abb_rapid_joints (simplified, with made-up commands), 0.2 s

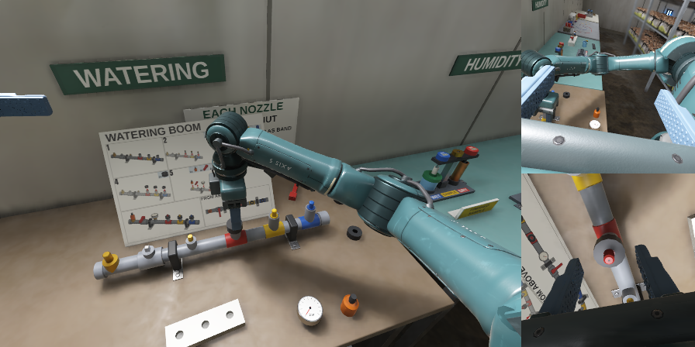R joints 66 18 -61 83 -117 106 152, 508 -78 134, 0 0 -100, -99 11 0, 58. L joints 42 28 5 116 -59 88 -23, 362 141 449, -8 -99 -7, -100 8 0, 110. Torso joints 457. Base. Camera 113 -24 549, 77 -22 -60, -28 -96 0
T_ROB_R: MoveAbsJ [65.8,17.8,-61.4,83.0,-116.6,106.0,151.8], v10, fine, tool0;
T_ROB_R: g_MoveTo 57.7;
T_ROB_L: MoveAbsJ [42.3,28.3,5.4,115.6,-59.4,87.9,-22.9], v10, fine, tool0;
T_ROB_L: g_MoveTo 110.0;
Set_torso [457.0];
Set_base [0.0,0.0,0.0];

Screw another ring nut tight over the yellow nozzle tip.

T_ROB_R: MoveAbsJ [71.2,23.5,-67.1,86.3,-108.9,103.2,141.9], v150, fine, tool0;
Set_base [0.2,0.0,0.0];
